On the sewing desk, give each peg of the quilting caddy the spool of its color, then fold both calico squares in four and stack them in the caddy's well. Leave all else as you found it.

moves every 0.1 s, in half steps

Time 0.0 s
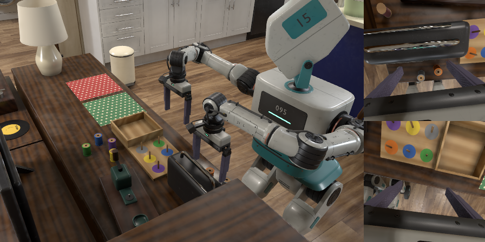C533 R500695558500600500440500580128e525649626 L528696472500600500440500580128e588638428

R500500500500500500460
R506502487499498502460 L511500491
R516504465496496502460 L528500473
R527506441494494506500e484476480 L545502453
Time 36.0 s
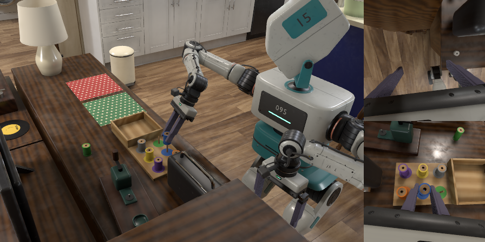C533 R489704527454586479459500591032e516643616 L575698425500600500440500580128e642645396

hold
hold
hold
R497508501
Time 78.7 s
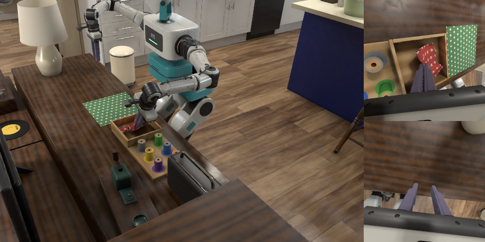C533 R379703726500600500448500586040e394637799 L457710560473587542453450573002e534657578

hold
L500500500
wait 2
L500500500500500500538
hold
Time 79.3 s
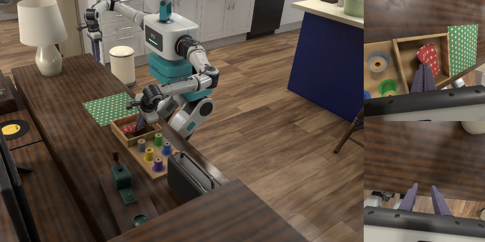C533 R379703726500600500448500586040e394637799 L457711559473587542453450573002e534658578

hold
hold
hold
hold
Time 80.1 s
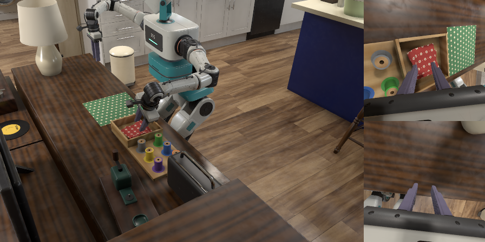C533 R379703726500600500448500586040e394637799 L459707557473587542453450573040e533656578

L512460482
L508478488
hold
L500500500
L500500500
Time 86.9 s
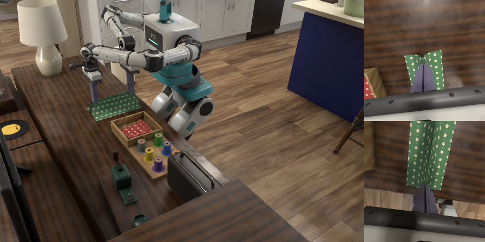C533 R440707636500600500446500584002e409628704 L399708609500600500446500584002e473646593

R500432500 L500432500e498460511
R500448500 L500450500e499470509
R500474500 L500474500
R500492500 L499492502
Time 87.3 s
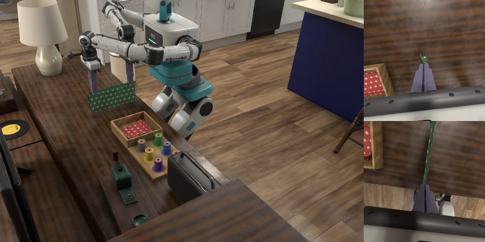C533 R440696636500600500446500584002e411623706 L399696609500600500446500584002e472640595

L500500500
hold
R500502500
R497508505495500497500 L497506505493500496500
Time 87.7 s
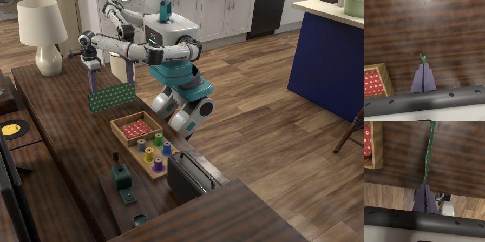C533 R440696636500600500446500584002e411622706 L399696610500600500446500584002e472640595

R490516515485500490500 L491516513484498492500
R481524526477500485500 L481524526476500486500
R476530532473500482500 L477530535473500482500
R475534538473500482500 L474534540473500482500
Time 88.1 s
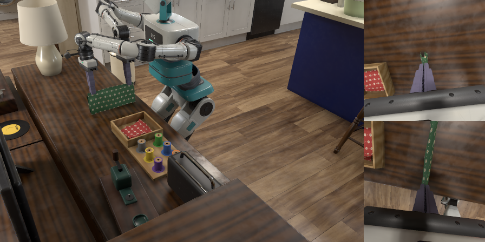C533 R437701641509598484446518582002e398625719 L396701615510598485446518583002e462640605

R473536545477500485500 L473536542477500485500
R471538548483500486500e447532587 L470538545480500487500
R469538547486500488500e459532581 L469540547484500492500
R471536543492500495500e470528567 L470538545491500496500
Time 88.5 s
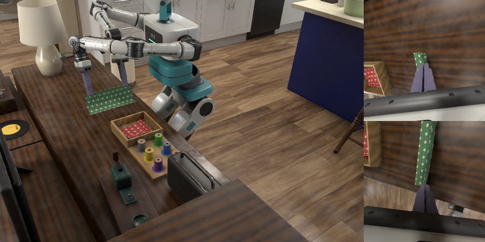C533 R431709651519593470449536578002e386632738 L390709624520593470449536578002e449644623

R475532538e482522546 L475532538
R484522525e490508529 L484522525
R493510510
L499502502
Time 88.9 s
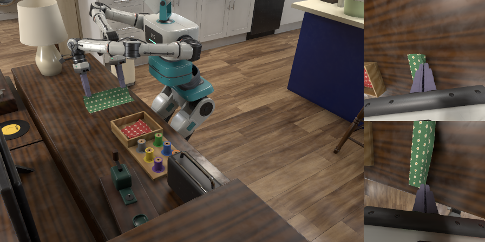C533 R427714657520593468450537578002e384635745 L386714630520593469449537578002e445648631

R500500500
hold
R500500500498500499500
R500500500498500499538 L500500500500500500540
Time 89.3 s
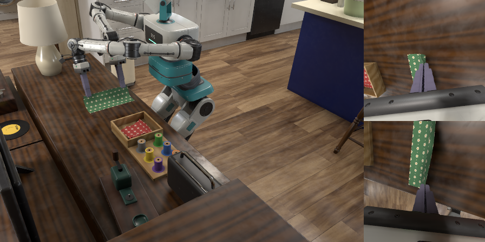C533 R427714657520593468450537578002e384635745 L386714630520593469449537578002e445648631

L500500500498500499540
L500500500498500499540
L500500500500500500540
L500500500500500500539
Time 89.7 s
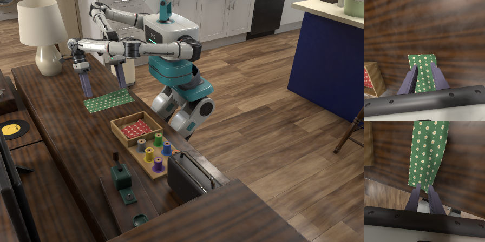C533 R427714657520593468450538578033e383635745 L386714630520593468449538577042e445648632

hold
L500500500
hold
R500494500 L498494499502502501500
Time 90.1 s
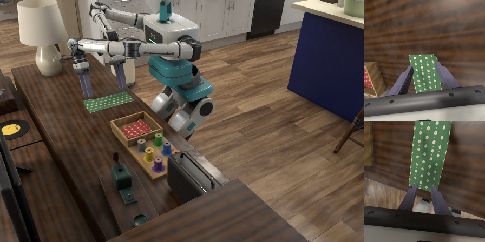C533 R427714657520593468450538578040e383635745 L386714630520593468449538578066e445648632

R500472500502500501500 L498474499503506499500
R495452508503500502500 L500458500504514498500
R478456541508500505500 L502458504511538498500
R461472575513502509500 L509470504517560497500e530468440
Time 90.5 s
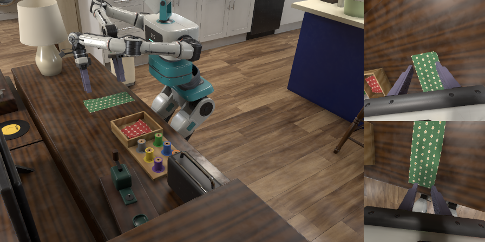C533 R424705663517595472449533580040e384632749 L386706630515594470467533589066e447644628

R451484592515502510500 L526482508519570496500e541470424
R448494600518502509500 L542490513519570496500e549480418
R447498602518500509500 L551498514519570496500e549492422
R447498602518500509500 L552504515519570496500
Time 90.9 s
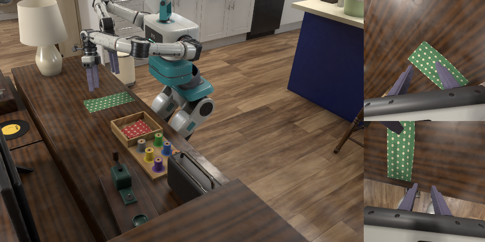C533 R414704681511598482448521583040e385629765 L394704632504597477513522597066e457639611

R446498601518502509500e513498575 L549510516518568495500
R447498599517502511500e515500575 L543518514518566495500
R448498597515502510500e518506571 L539524514519568493500
R451498592516502508500 L537528513519568493500
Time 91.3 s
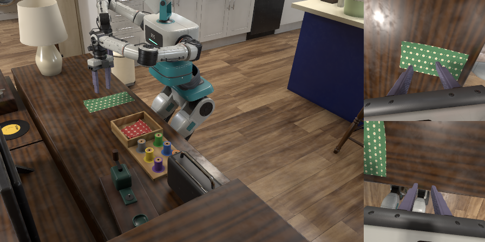C533 R403703703504600492448509585040e388630782 L404707635499599490560509579066e466643599

R461500575514502507500 L533530512518560495500
R473500552510500507500 L525528509514546497500
R487500527 L514516504507526497500
R495500508
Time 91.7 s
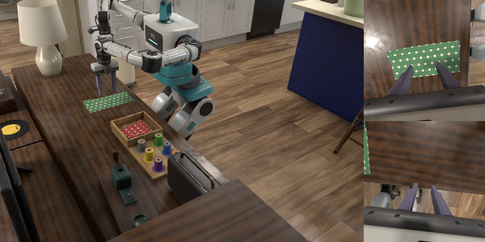C533 R397703715500600499448501586040e390632790 L409713637500600500584500554066e471648594

L498500499500500500500
hold
L500504500
L502524504500502500500
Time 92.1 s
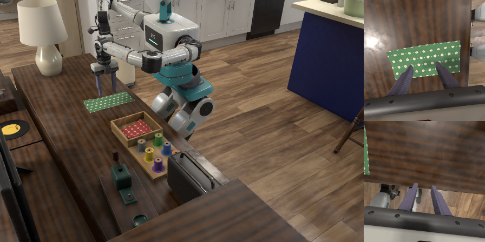C533 R397703715500600499449500586040e390632790 L409714637500600500584500554066e471649594

L504542505
L503548502e502518497
L502544501e501512498
L502532501e501512498
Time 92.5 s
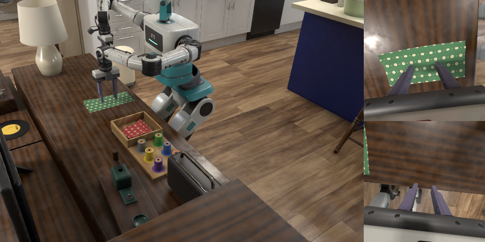C533 R397703715500600499449500586040e390633790 L410723638500600500584500554066e471652594

L500520500
L500510500
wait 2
L500504500500500500490
L500504500500500500490
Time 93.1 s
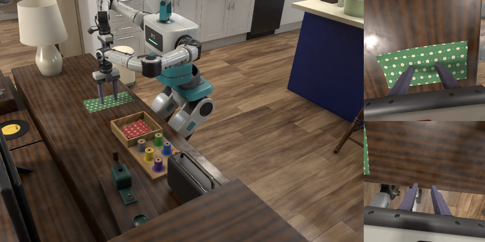C533 R397703715500600499449500586040e390632790 L410725638500600500584500554066e470654594

L500506500500500500490
hold
L500506500500500500490
L500506500500500500490
L500506500500500500490
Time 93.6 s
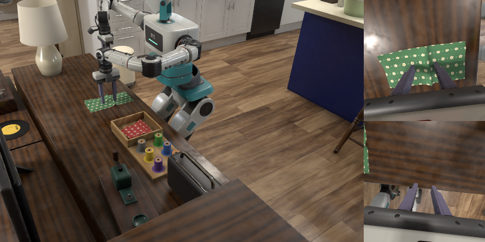C533 R397703715500600499449500586040e390632790 L410725638500600500584500553057e470654594

R500500500
hold
L501506498500500500490
L501506498500500500490
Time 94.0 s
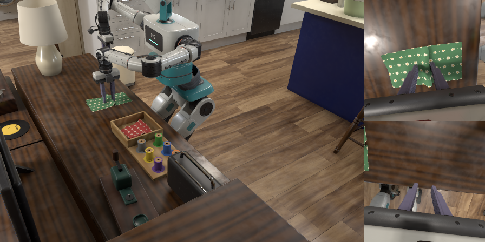C533 R397703715500600499449500586040e390632790 L410725638500600500585500553037e470654594

L501506498500500500490
L501506498500500500490
L500506500500500500490
L500506500498500499490
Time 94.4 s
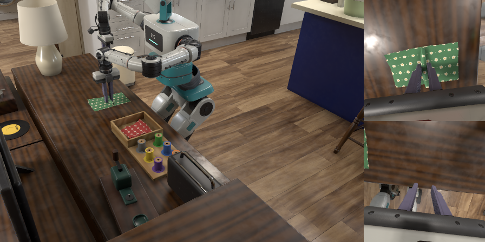C533 R397703715500600499449500586040e390632790 L410725638500600500584500554017e471654594

L500506500498500499491
L500506500500500500491
L501506498500500500495
hold
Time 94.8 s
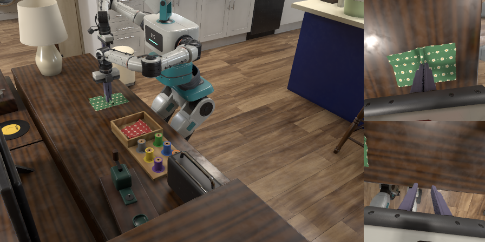C533 R397703715500600499449500586040e390632790 L410725638500600500585501553002e470654594

hold
hold
L501478498
L501448498
L500416500500490500500
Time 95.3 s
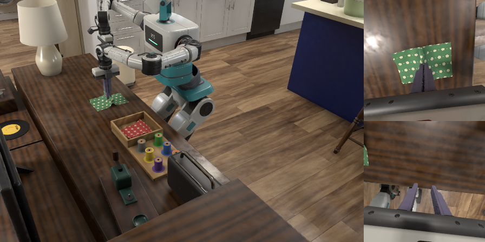C533 R397703715500600499449500586040e390632790 L410717638500600500584500554002e471651594

L500402500500478500500
L505406492500456500500e508450503
L513422480501438498500e519452496
L529448452501430498500
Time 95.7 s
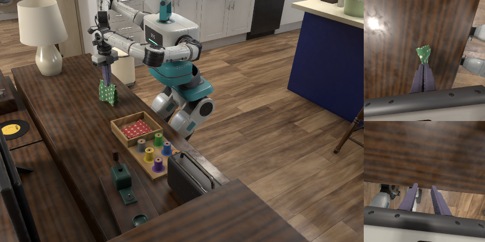C533 R397703715500600499449501586040e390632790 L411700636499600500564501577002e473641594

L543474428500428500500
L550490413500428500500
L553496408501428498500
L554500406501428498500e577502467
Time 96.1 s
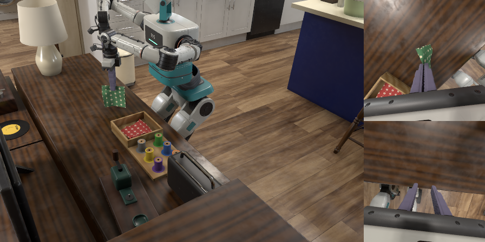C533 R397703715500600499449501586040e390632790 L423696616499600500508500600002e488641585

L554500406498428499500e578500472
L553500408498432499500e572504478
L550500413498436499500e566506484
L541500431500446500500
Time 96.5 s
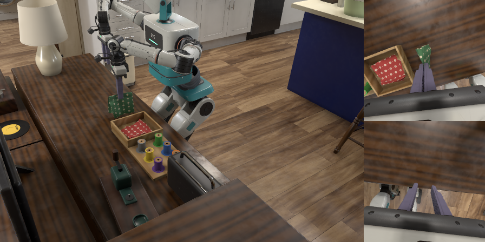C533 R397703715500600499449501586040e390632790 L434696596500600500459500591002e505641580

L527500451500458500500
L515498474498476499500
L504500491
hold
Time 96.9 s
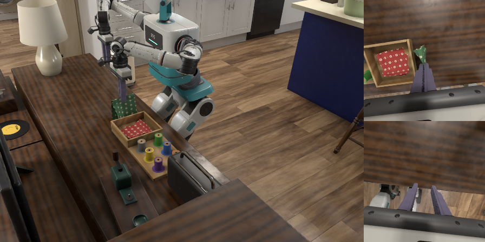C533 R397703715500600499449501586040e390632790 L437696591500600500446500584002e509642579

hold
L511506483507500504500
L523514465515500510500
L532518452520500513500
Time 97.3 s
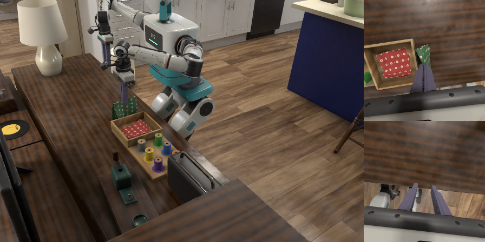C533 R397703715500600499449500586040e390632790 L440698586495600507446492584002e515645578

L537520448520500513500
L535520447522500514500
L535520447523500515500
L535520447525500516500
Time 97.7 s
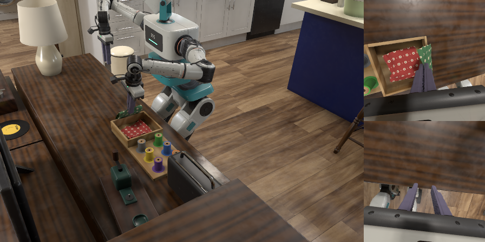C533 R397703715500600499449501586040e390632790 L447702576486597522448474581002e528651578

L535520447525500516500
L533522445522500514500
L532524447518500512500
L531522453513500509500
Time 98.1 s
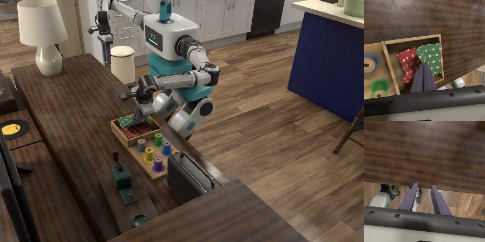C533 R397703715500600499449501586040e390632790 L455707563475588539452453574002e534655578

L524520463508500505500
L513514480503500502500
hold
L500500500
